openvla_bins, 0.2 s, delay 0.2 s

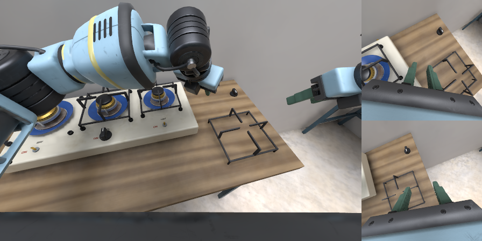R 325 -56 350, -3 15 99, 100 -6 4, 56. L 70 -98 422, 28 16 95, 85 41 -32, 26. Base. Head 0 52. Camera 419, 0 -62 -79

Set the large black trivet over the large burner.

128 128 128 128 128 128 130 144 142 124 128 146 152 61 128 128 128 128 128
